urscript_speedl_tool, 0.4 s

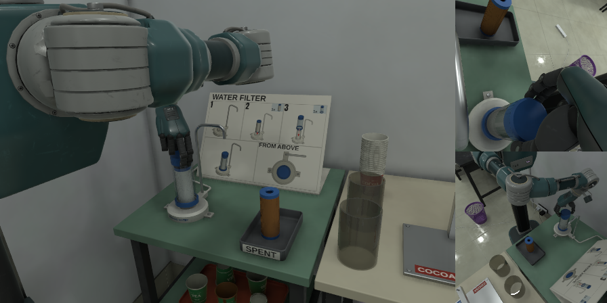R -145 328 820, -6 99 13, 39 14 -91, 56, tips 15 8 125, 23 79 126, 7 79 126, -10 40 66, -22 39 60. Camera 499, -3 37 93, 100 7 0

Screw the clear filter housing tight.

speedl(in_tool([-0.005, -0.002, 0.002, 0.01, 0.25, 1.85]), a=5)
rq_move(159)
set_thumb([0.005, 0.088, -0.017])
set_index([-0.003, -0.034, -0.008])
set_middle([-0.001, -0.039, -0.013])
set_ring([0.000, 0.001, -0.006])
set_little([0.002, 0.003, -0.005])
